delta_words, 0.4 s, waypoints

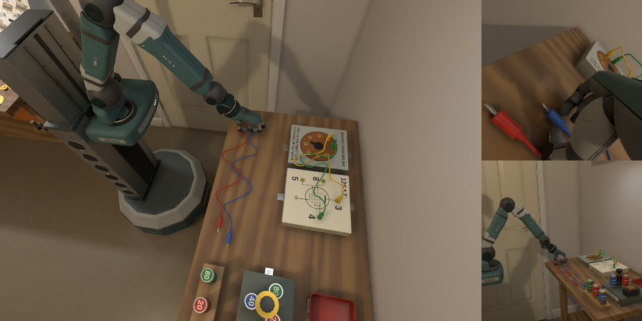R 3 756 590, 3 100 -4, 99 -4 -11, 13, tips 17 25 107, 18 63 108, 6 44 74. Base. Camera 1556, -5 85 52, 100 5 0

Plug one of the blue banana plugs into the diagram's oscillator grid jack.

R down 6 tipaway 0 close 6t500501500i501492500m500499500 B500500500
